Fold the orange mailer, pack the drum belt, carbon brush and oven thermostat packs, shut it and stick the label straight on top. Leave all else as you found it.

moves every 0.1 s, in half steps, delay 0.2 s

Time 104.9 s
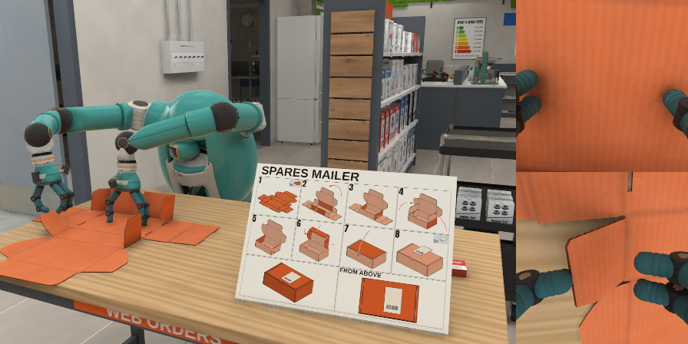C513 R347613590512599494591487461043t500471629i512530630m488531630e327554667 L399622596496598483407503538100t500559645i512442646m488442646e474545607

Rt500501500 Lm500516503
Rt500499501
Rt500498501 Lt500500501
R490510500t500497501 Lt500499501m500517503
R466528508t500497501
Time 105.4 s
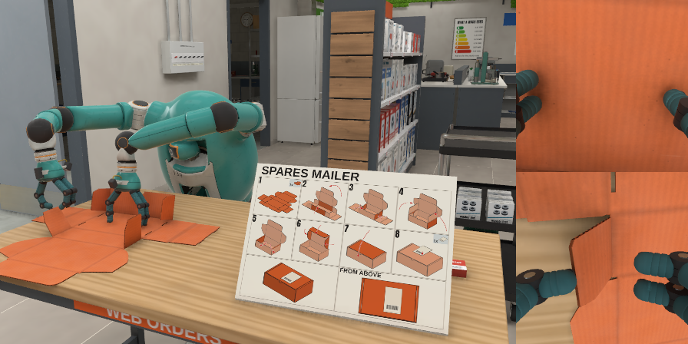C513 R350611590512599494591487461041t500472629i512530630m488531630e328552665 L399622596496598483407503538101t500559645i512442646m488442647e474545607

R453542514499500496500t500497501
R457544512494500487500t500498500
R472540507492500478500
R481536503489500472500t500499499 Lt500498500
R497530495489498472500 Lm500517502
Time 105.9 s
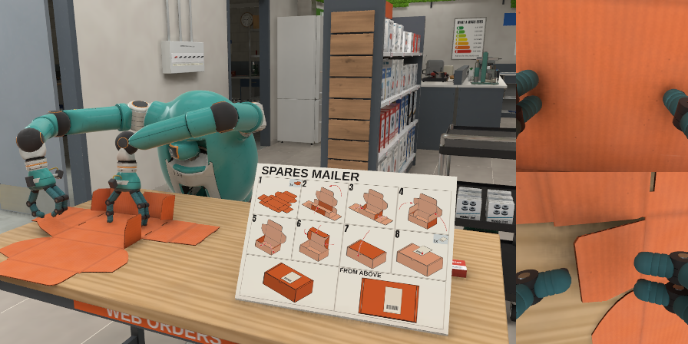C513 R342619593519598492590479462045t500469630i512530630m488531630e323557670 L399622596496598483407503538100t500559646i512442646m488442647e474545607

R521520486493498482500
R539504479
R540486481500500498500
R536470482e511480484 Lm500518503
R538462483e514474482 Lt500497501
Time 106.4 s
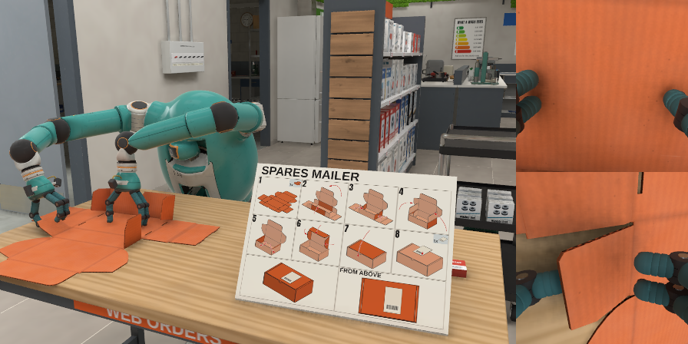C513 R347622591535593486586463465046t500468629i512530630m488531630e321564673 L399622596496598483407503538101t500559645i512442646m488442646e474545607

R545460478
R554472473
R558490472t500501500
R560508471 Lt500497502
R556526472 Lm500519503
